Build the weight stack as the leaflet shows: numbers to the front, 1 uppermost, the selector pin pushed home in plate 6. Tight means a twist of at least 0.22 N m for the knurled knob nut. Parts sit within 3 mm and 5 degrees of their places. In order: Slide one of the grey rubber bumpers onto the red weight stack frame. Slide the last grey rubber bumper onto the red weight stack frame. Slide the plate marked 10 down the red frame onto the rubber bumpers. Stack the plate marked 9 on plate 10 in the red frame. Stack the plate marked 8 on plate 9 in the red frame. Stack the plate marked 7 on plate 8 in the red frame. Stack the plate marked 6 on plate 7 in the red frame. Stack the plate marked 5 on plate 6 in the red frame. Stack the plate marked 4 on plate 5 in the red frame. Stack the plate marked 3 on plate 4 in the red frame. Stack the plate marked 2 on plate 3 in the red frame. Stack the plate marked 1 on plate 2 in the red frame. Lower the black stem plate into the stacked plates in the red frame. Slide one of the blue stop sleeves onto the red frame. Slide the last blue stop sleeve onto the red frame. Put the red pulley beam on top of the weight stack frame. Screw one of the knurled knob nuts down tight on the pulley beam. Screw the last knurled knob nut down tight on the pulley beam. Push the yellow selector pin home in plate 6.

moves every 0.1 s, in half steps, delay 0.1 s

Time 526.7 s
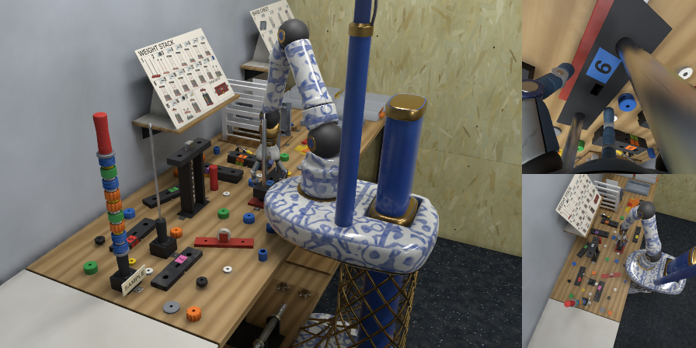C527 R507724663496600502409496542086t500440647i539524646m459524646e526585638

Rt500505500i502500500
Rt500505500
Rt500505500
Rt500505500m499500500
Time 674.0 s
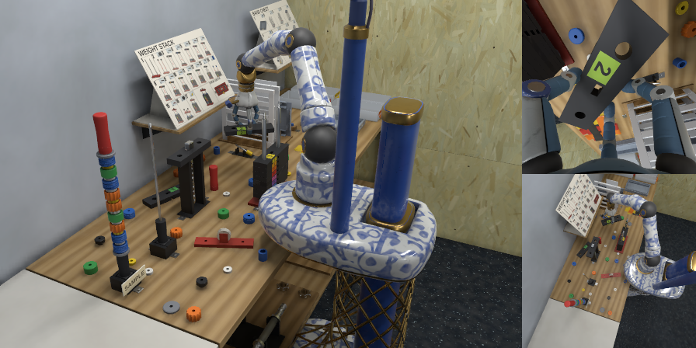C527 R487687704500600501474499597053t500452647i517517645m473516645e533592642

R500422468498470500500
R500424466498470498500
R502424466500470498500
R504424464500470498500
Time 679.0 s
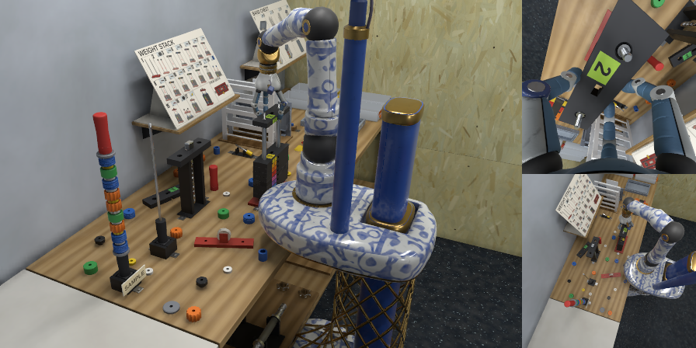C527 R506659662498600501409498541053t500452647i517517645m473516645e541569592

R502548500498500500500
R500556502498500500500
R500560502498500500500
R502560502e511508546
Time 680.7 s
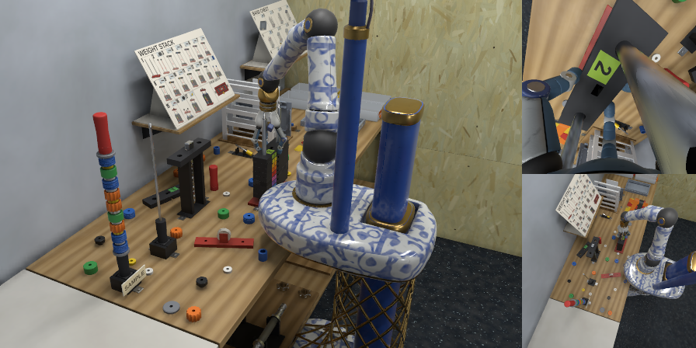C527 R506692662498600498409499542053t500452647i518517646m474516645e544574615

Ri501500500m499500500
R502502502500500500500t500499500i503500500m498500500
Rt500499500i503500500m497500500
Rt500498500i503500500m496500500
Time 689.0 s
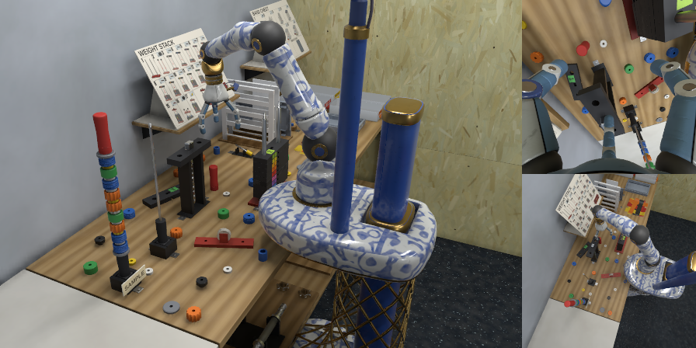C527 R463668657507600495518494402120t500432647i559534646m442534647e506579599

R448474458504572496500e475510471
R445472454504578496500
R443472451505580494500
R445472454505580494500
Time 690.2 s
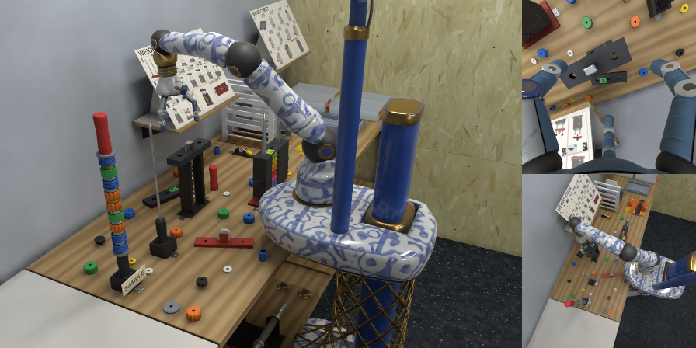C527 R431653630508600495401507486120t500432647i559534646m442534647e489591582

R460514463506580497500
R462516464506580497500e470534479
R462518464504580496500e470536481
R460518463506580497500e472536485
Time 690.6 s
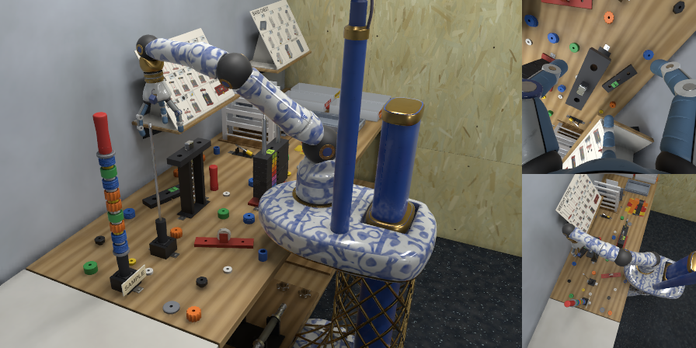C527 R421656621509599495414510550120t500432647i559534646m442534647e482597578

R462516464507580495500e473534489
R462516464507580495500e475534491
R462516466506580497500e477534493
R460516465506580497500
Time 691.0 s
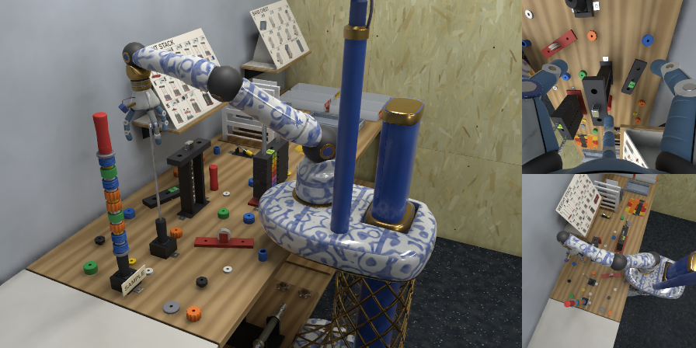C527 R414659614510599495450509586120t500432647i559534646m442534647e476605575

R460516463506580497500
R462518466506580497500
R465520468506578497500
R469524474506580497500
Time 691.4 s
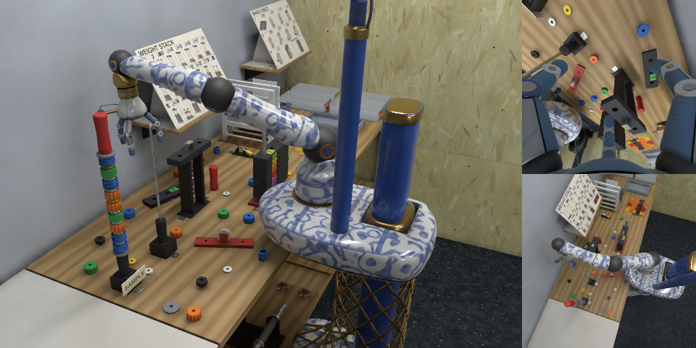C527 R404663606510599495513504599120t500432647i559534646m442534647e472613576

R481536494507580495500
R496552514507580495500e489528491
R514570540506580497500e493524477
R526582557506580497500e494522477
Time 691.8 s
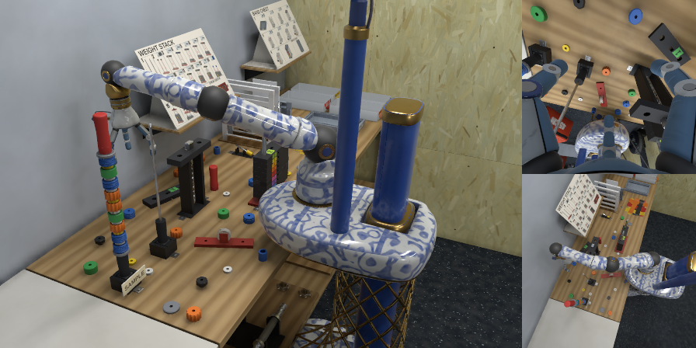C527 R400671604511599494566497575120t500432647i559534646m442534647e468619577

R535586568507580495500e491526487
R536590572509580495500
R536592572509578495500
R536592570509578495500
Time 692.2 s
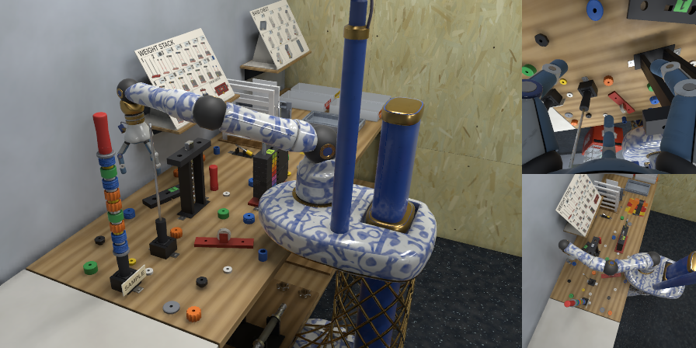C527 R407689618510599493597492525120t500432647i559534646m442534647e466625574

R537592568509576495500
R535590564509572495500e484552518
R526584551507556495500e486554521
R520578538506542497500e488548517
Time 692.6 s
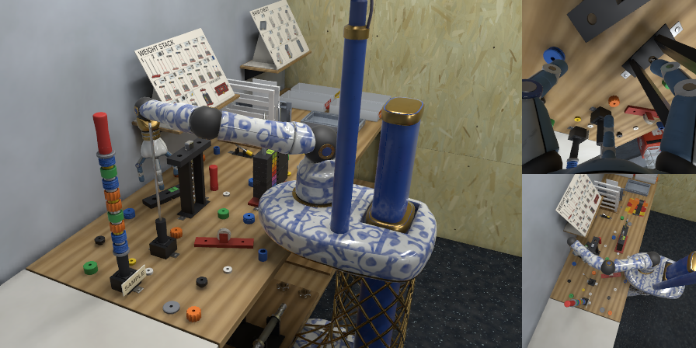C527 R415709632510599493594488469120t500432647i559534646m442534647e463634577

R510562521504524498500e493538509
R505542509
R502522502
R500506500500500500500
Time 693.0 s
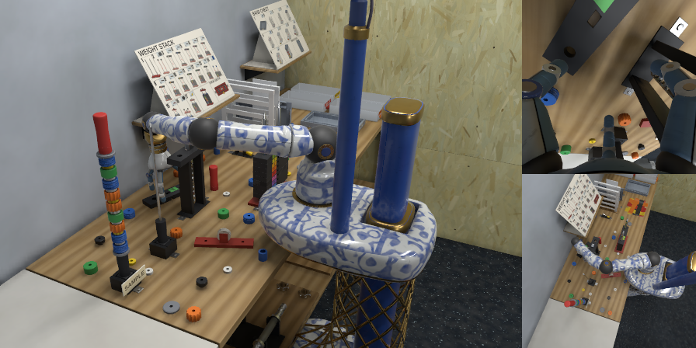C527 R418722638511599494586488450120t500432647i559534646m442534647e462643580

hold
hold
R500506500
R500514502
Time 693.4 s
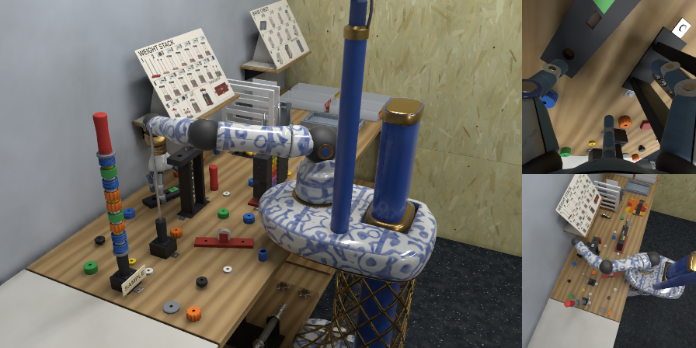C527 R418723638511599494586488450120t500432647i559534646m442534647e462643580

R500524502
R500532504
R502532504
R502528504
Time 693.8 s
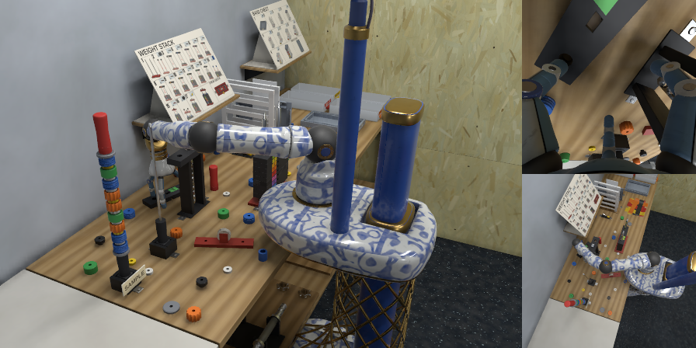C527 R418729638511599494586487450120t500432647i559534646m442534647e461645581

R500522500
R496514496
R493506491
R488502485
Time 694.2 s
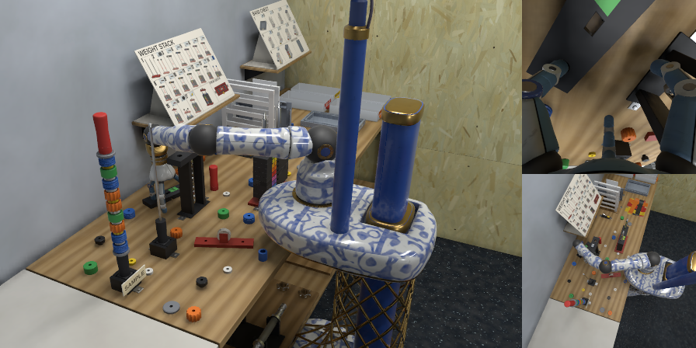C527 R418733638511599494586487450120t500432647i559534646m442534647e461648582

R483502476
R477502467
R476500465
R477500469t500498499
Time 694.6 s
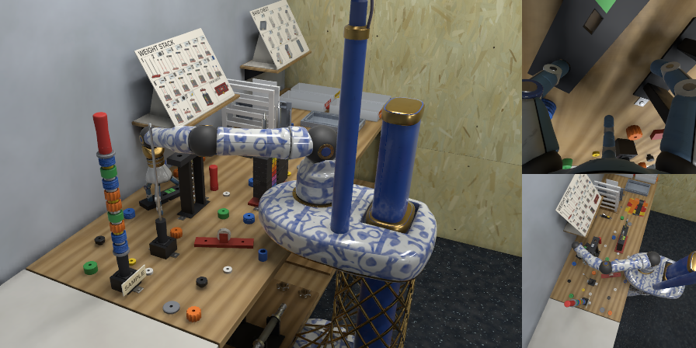C527 R414733634511599494585488449119t500433647i559534646m442534647e461648581

R483500476
R490500483t500497499
R493500489t500497500
Re500506498
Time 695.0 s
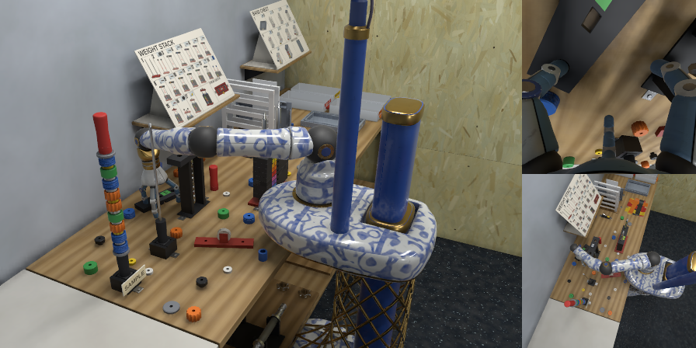C527 R412733631511599494585488449120t500432646i559534646m442534647e461649580

hold
hold
hold
R500500500
hold
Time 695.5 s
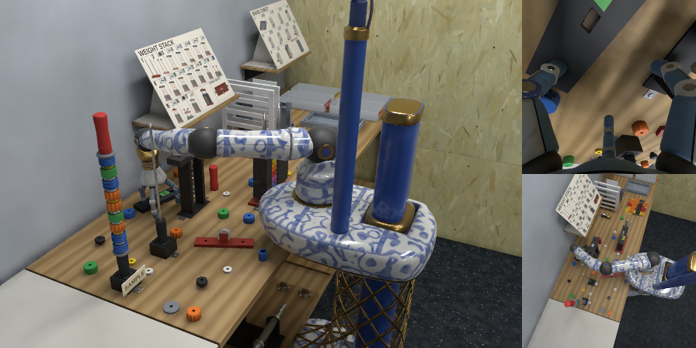C527 R411733630511599494586488450120t500431646i559534646m442534647e461649579

R500498500
R500492500
R500482504500500500500t500501500
R500466518502504502500
R498456536504510504500
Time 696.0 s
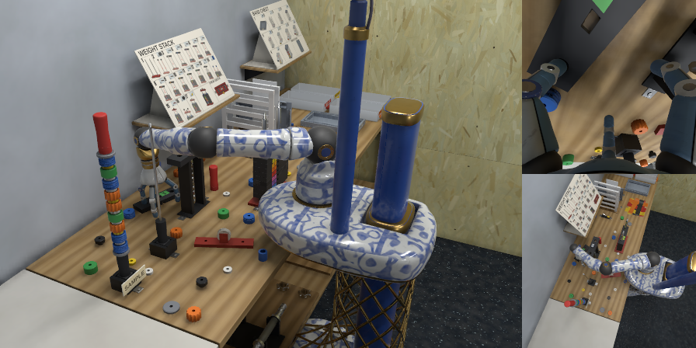C527 R411732630511599494586488450121t500431646i559534646m442534647e461648579

R496454554507518509500
R493460566509524511500
R493482562507524511500e499500528
R492504549505518509500
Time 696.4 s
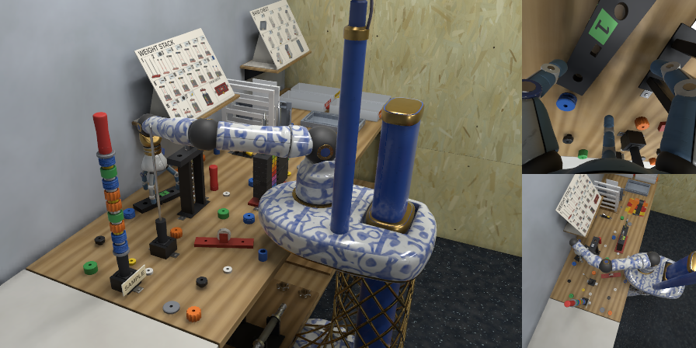C527 R410723641505600497580495440120t500431646i559534646m442534647e461643584

R495520530503510506500
R499524512
R500516502502502500500
hold
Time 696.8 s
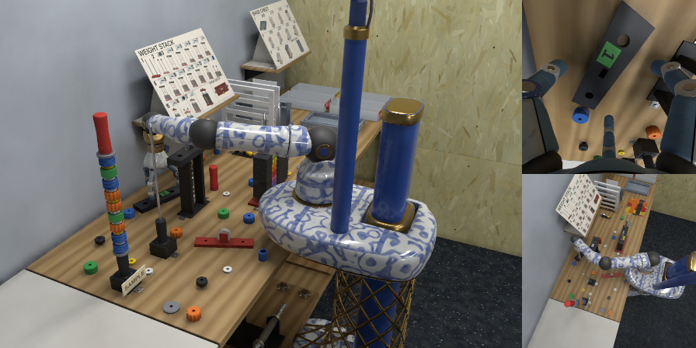C527 R409726648500600500574500433120t500431646i559534646m442534647e461646588

hold
hold
R500506500t500506500i494497500m504498499
R500516500t500512500i490494500m509495499
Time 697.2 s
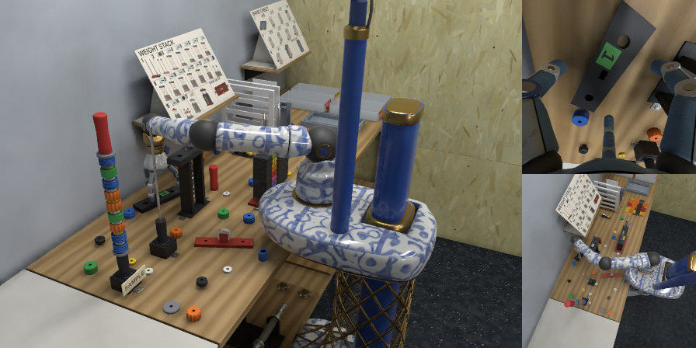C527 R409726648500600500574500432120t500432646i559534646m442533647e461647587

R500526500t500511500i489494500m510495500
R498534500500502502500t500508500i489494500m511494500
R498536502t500504500i489494500m511494500
R500534502t500504500i489494500m510494500
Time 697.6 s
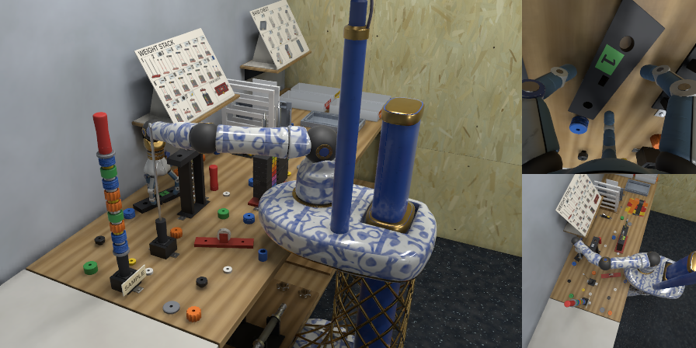C527 R409733648500600500573500432092t500444646i546527646m454527647e461649588

R502528500t500506500i489494500m510494500
R500518500500500500500t500508500i490493500m502498500
R498510502t500509500i490493500m498501500
Rt500512500i490493500m496501500
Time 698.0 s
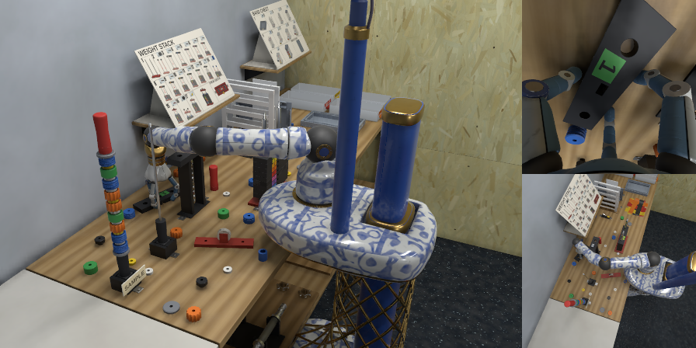C527 R409737648500600500573500432074t500452646i536523646m462523647e461652589

R496504502t500512500i491492500
R496504502t500498500i491491500
Ri490490499
R496506502i490490499
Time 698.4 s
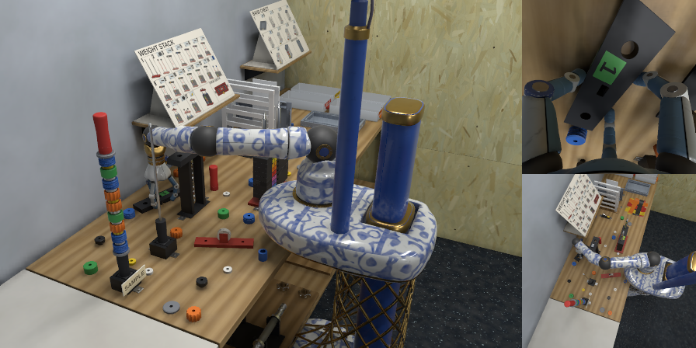C527 R409737648501600500573500432072t500457647i534524647m459525647e461652590

Rt500506499i495493498m505496499
Rt500517497i484487494m518489497
Rt500525494i474481488m528483492
Rt500527492i471479485m527482490
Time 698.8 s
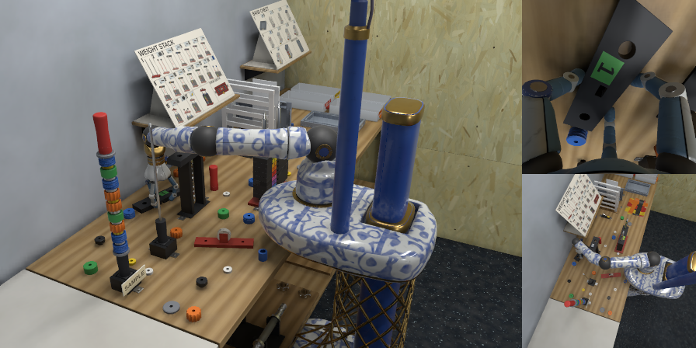C527 R409737649501600500573500432068t500456647i531522646m463523646e461653590

Rt500531491i475478487m520481491
Rt500529492i484477490m512481494
Ri487476490m510480494
Rt500529491i488475490m509480494
Ri483480489m517483492
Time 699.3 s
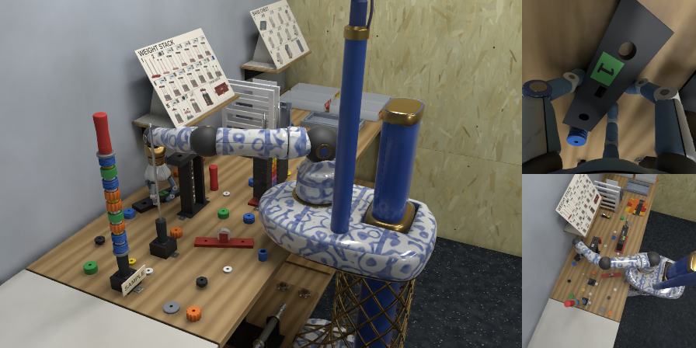C527 R409738648500600501573501432053t500456646i518521644m476521644e461652590

hold
hold
Ri484479489m513483493
hold
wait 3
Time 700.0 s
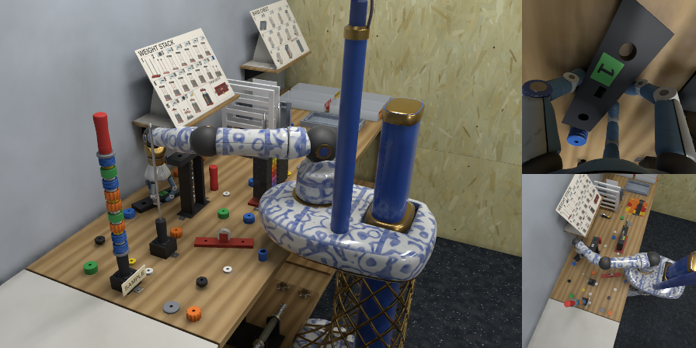C527 R408738648499600501573501432051t500457646i517521643m479521644e461652590

hold
Ri485478489m512482492
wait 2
R500500500i486477489
R500498500
R500496500m511481492
R500494500
R500492500
R500490500
R500488500i487476489m511481493
